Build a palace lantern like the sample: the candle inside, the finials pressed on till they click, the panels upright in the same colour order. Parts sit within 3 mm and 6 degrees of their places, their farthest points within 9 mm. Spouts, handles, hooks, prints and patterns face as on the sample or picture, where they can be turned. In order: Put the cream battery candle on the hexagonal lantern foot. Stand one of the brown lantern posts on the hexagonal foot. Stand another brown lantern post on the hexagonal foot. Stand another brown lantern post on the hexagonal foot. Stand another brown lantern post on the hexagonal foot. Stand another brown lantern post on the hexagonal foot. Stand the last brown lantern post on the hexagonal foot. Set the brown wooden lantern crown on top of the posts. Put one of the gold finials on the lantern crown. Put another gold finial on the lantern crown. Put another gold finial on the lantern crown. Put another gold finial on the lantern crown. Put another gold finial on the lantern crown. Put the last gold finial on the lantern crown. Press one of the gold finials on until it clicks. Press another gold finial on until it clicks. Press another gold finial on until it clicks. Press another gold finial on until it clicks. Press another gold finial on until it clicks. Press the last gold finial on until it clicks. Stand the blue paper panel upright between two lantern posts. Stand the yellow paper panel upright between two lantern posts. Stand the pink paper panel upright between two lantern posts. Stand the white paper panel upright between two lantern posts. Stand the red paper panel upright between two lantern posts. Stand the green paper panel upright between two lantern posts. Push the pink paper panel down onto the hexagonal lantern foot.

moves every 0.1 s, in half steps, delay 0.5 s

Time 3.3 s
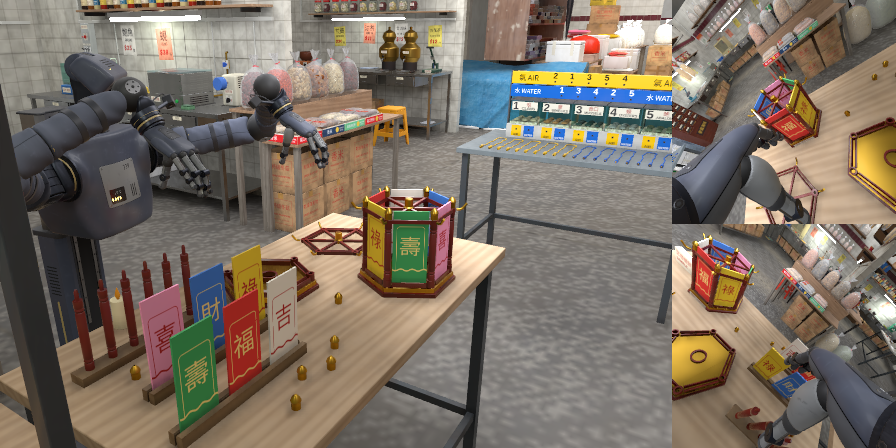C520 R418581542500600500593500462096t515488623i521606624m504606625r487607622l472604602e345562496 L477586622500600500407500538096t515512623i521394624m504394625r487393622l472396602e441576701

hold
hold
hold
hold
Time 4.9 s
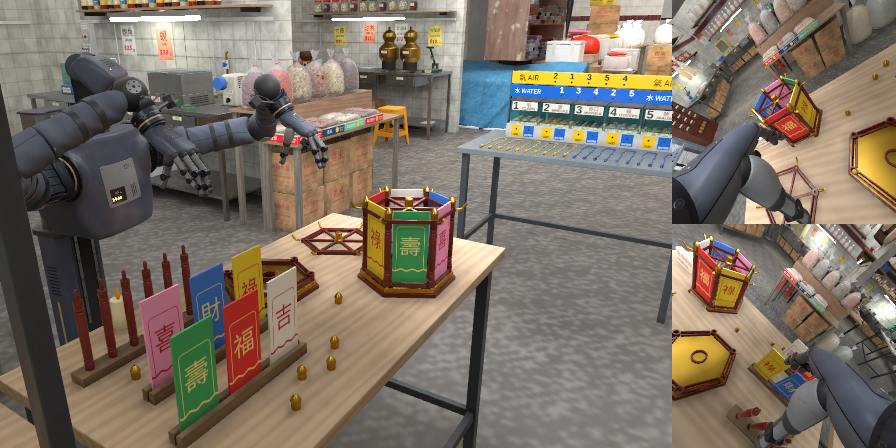C520 R419581543500600500593500463096t515488623i521606624m504606625r487607622l472604602e345562496 L477587622500600500407500537096t515512623i524395624m506394625r490460568l478461563e440576701

Ri502500500m502500500r503448447l507438468
Rr502475456l504461454
Rl502488462
hold
Rt500501500i500499500m500499500r500501495l501501494
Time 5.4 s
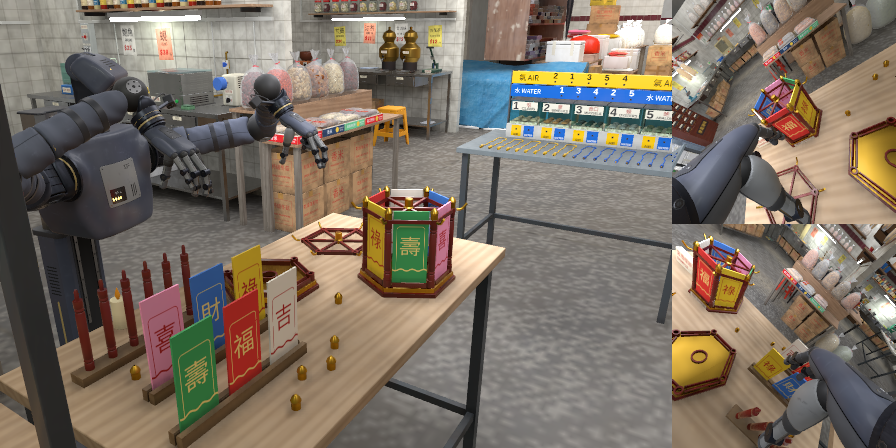C520 R419581543500600500593500463096t515488623i522605624m504606625r487579621l473590608e345562496 L477587622500600500407500537096t515512623i524395624m506394625r490460566l478461560e440576701

Rt500509501i500488501m500491500l500500498 L497500510500504500500
Rt500511501i500485501m500488500 L490500524500508500500
Rt500515501i500487500m500488500 L484500544500514500500
Rt500513500i500489500m500488500 L477502563500520500500
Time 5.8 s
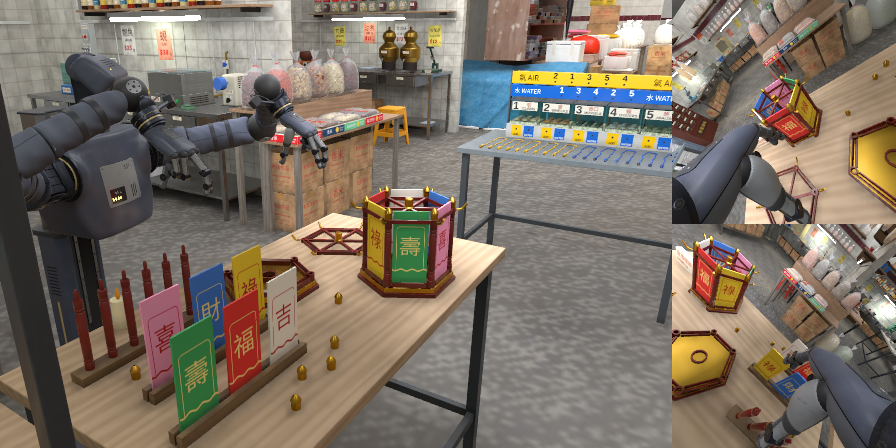C520 R419581543500600500593500463096t515488623i524605624m506606625r490539571l478539563e345562496 L477587622500600500407500537096t515512623i524395624m506394625r490460566l478461560e440576701

Rt500513500i500488500m500488500 L473502579500526500500
Rt500507500i500494500m500488500 L469502589500530500500
Rt500506500i500495500m500495500 L466502591499532502500
Rt500504500m500495500 L466502591499532502500
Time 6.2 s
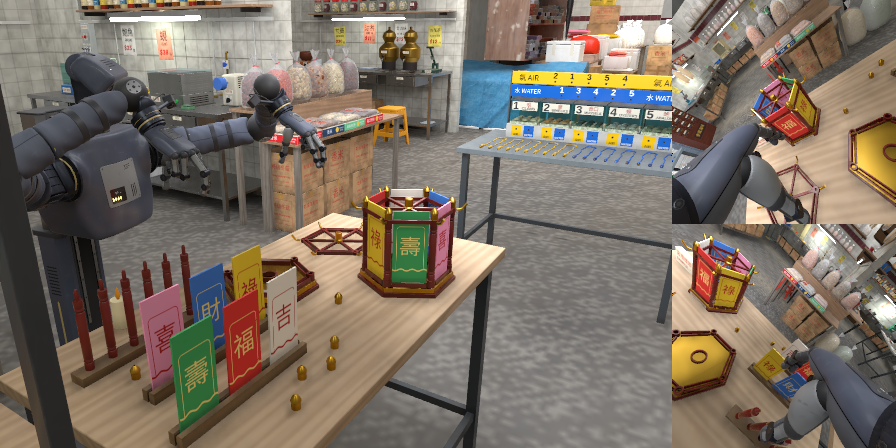C520 R419581543500600500593500463082t515497624i524592625m506597625r490540567l478539560e345562496 L476587626500600500409500541096t515512623i524395624m506394625r490460566l478461560e439577704

Rt501515499i499492500m500494499r500500498l501500499 L470502584500530500500
Rt500502500i500499500m500498500r500500499l501500500 L473500574502526501500
Rt501517497i499492499m500491498r500500499l500500499 L479500560502520501500
Rt499494500i500503500m500502500r500500501l500500501 L485502542500514500500
